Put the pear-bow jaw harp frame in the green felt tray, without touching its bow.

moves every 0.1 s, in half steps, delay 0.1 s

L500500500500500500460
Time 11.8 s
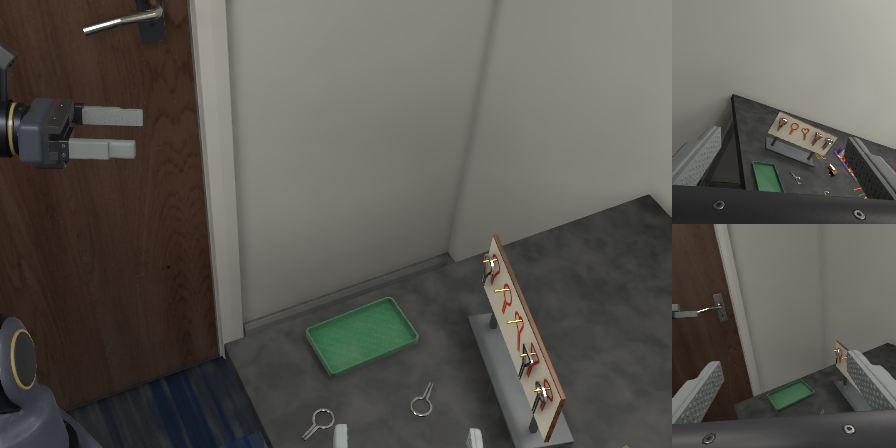C548 R525691360499507600600503501110e458651288 L449697465599507508510460409110e394648396

L513502499500502504460
L533508497500504512460
L555514495500504519460
L570520493500506523460
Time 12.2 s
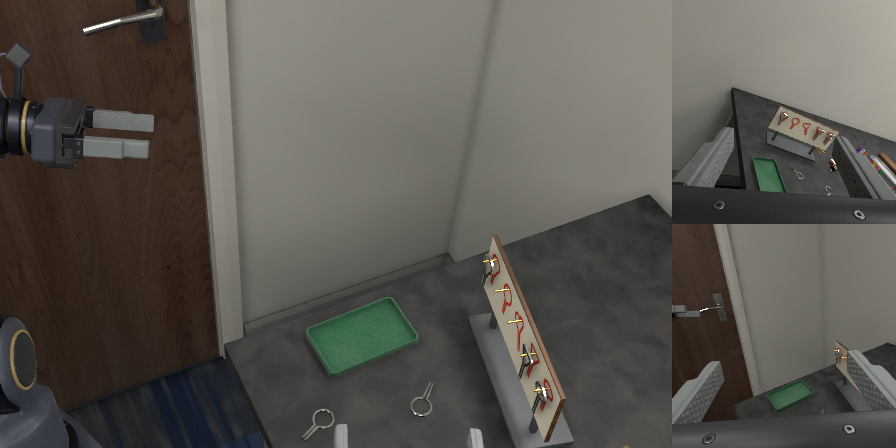C548 R525691360499507600600503501110e458651288 L454699464599513506511461409080e394648396

L582526493502506527460
L591532492504506530463
L596536489507506531500
L592538487507504528500
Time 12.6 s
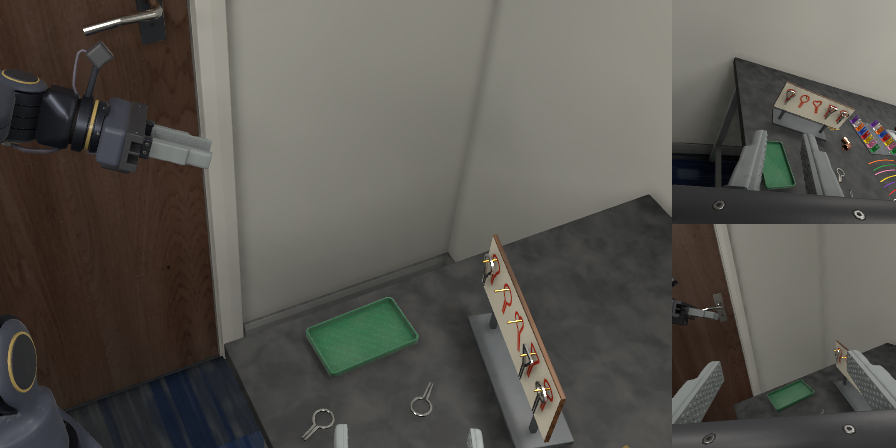C548 R525691360499507600600503501110e458651288 L473705463594533501514465407023e392648397

L591538488510504524500
R497498499 L591542488512504521500
L588544487512502516500
L587546486514502512500
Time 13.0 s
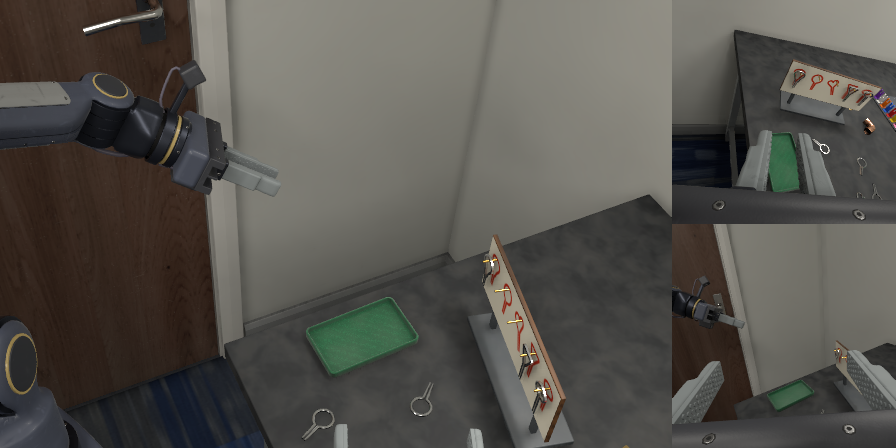C548 R525691360499507600600503501110e457651288 L493714460587549501516475404021e391649410

L585546487515500510500
L581544487515500505500
L579540488515498498500
L578540486515498494500
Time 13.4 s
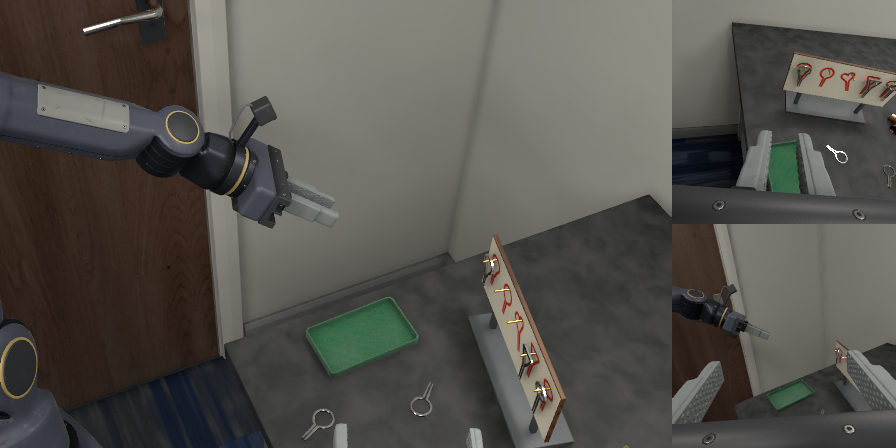C548 R525690360499507600600503501110e457651288 L511724457584553506516486402021e394654433

L579544483514498489500
L580550485514498485500
L582554486515496479500e586586605
L582550486515496475500
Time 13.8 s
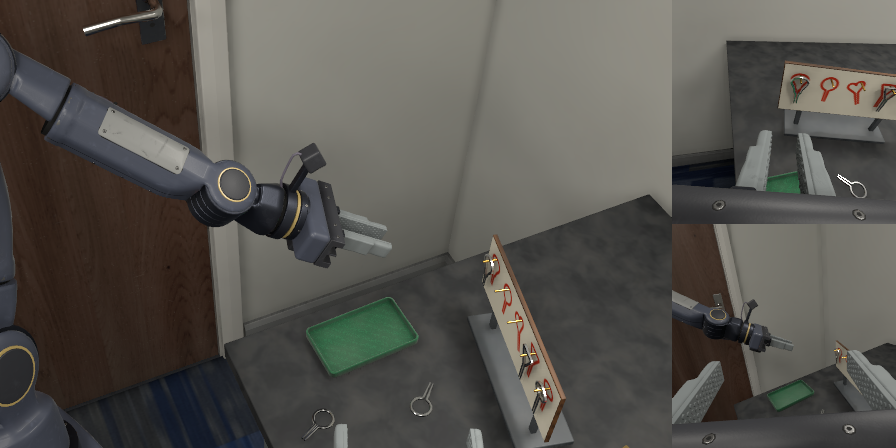C548 R525691360499507600600503501110e457651288 L529734454589544513517495402021e409664453

L573542486513496471500
L565540487510496471500
L549530489506496475500
L533520492505498481500
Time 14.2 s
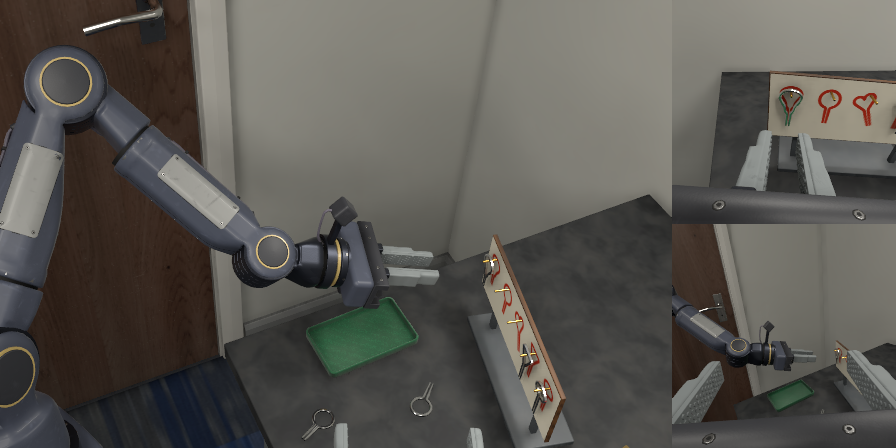C548 R526691360499507600600503501110e457651288 L544743452595525519519500402021e427687471

L519512496503498486500
L506506499
hold
hold
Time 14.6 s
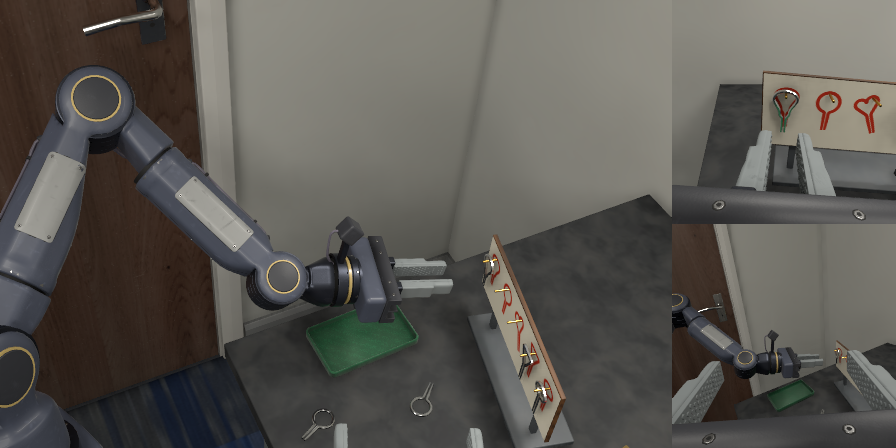C548 R525690360499507600600503501110e457651288 L548745451596517521521500402021e433698475

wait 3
L497498499
L497496499
hold
hold
L502502499
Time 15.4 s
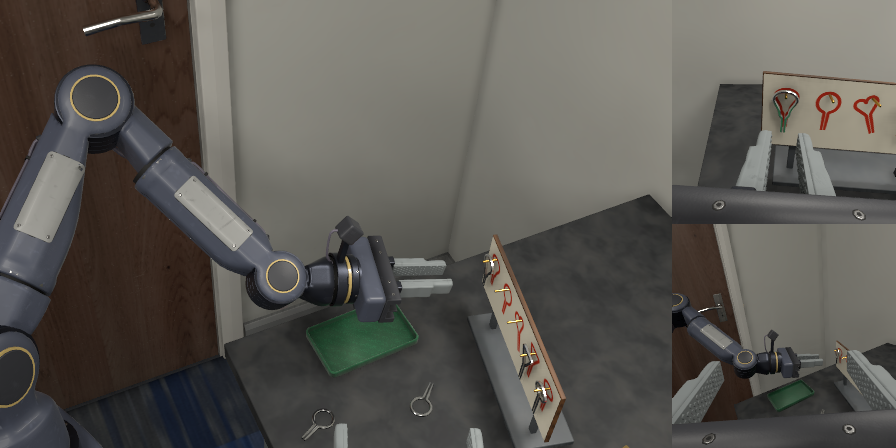C548 R525691360499507600600503501110e457651288 L548745451596517521521500402021e433697475

L515516502
L532530507
L543528509
L548520511500502500500
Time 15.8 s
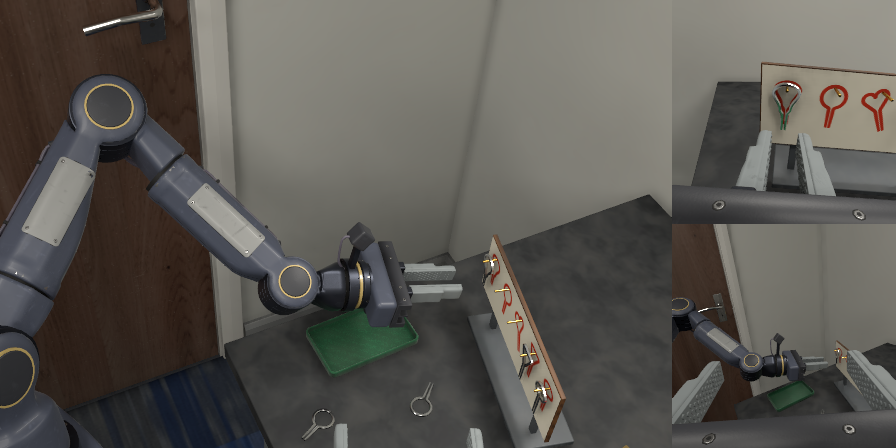C548 R525691360499507600600503501110e457651288 L553750452596517520521500402021e436701475

L540510509
L529504506
L517498501
L510498501
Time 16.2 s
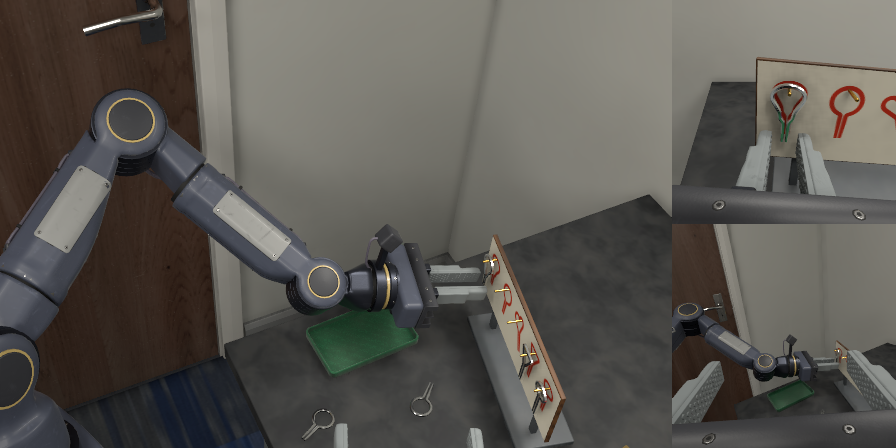C548 R525691360499507600600503501110e457651288 L561752454597517520520500402021e442706475

hold
L500498500
L499498498500500500478
hold
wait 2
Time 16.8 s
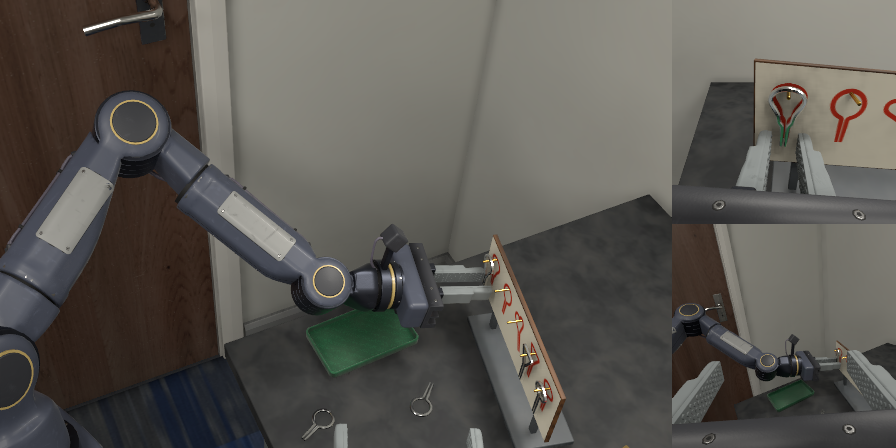C548 R525691360499507600600503501110e457651288 L563752454596517520520500402021e443707474

hold
hold
hold
hold
